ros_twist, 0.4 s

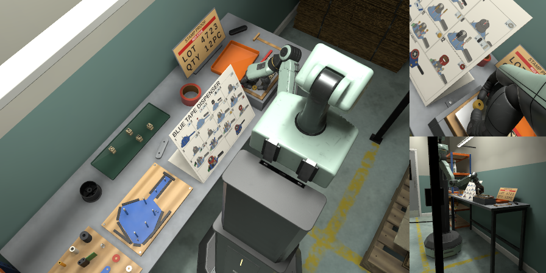R 516 355 938, 1 0 -100, -39 92 0, 10, tips 22 36 129, 23 77 130, 8 53 89, -13 49 80. Base. Camera -448 -60 2296, 40 30 -87, 56 -83 -2

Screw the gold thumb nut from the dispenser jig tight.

twist: {linear: {x: 0.001, y: 0.000, z: 0.001}, angular: {x: 0.00, y: 0.00, z: -0.58}}
gripper: {position: 0.000}
thumb: {thumb_x: 0.002, thumb_y: 0.016, thumb_z: -0.008}
index: {index_x: 0.003, index_y: -0.016, index_z: -0.007}
middle: {middle_x: -0.001, middle_y: 0.000, middle_z: -0.005}
ring: {ring_x: 0.000, ring_y: 0.000, ring_z: -0.006}
cmd_vel: {linear: {x: 0.000, y: 0.000}, angular: {z: 0.000}}
